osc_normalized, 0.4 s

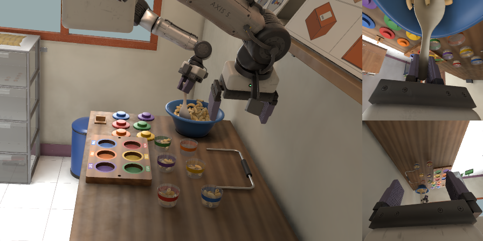R 255 -506 472, 2 31 -95, -100 7 0, 94. L 392 364 211, -40 -21 -89, 48 -88 -1, 18. Base. Camera -78 -1245 775, 26 88 -39, 96 -23 13

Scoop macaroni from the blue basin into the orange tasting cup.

[0.000, 0.000, 0.000, 0.000, 0.000, 0.000, -1.00, -0.116, -0.061, -0.243, 0.226, -0.406, -0.002, 1.00, 0.000, 0.000, 0.000]
